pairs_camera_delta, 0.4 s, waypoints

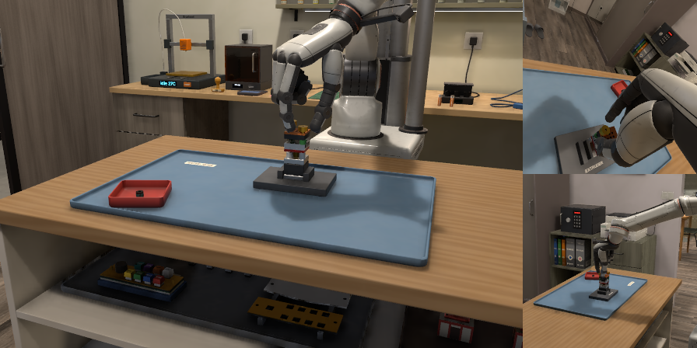R 76 -96 883, -10 96 26, -88 4 -47, 18, tips 22 38 176, 22 93 178, 9 62 106, -14 57 94, -30 55 84. Base. Camera 312, 1 -95 -30

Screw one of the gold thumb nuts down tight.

grip=-8 thumb thumb_x=+0 thumb_y=+5 thumb_z=+0 index index_x=+1 index_y=-8 index_z=+0 middle middle_x=+0 middle_y=+0 middle_z=+0 ring ring_x=+0 ring_y=+0 ring_z=+0 little little_x=+0 little_y=+0 little_z=+0 | base forward=+0 left=+0 turn_left=+0.0
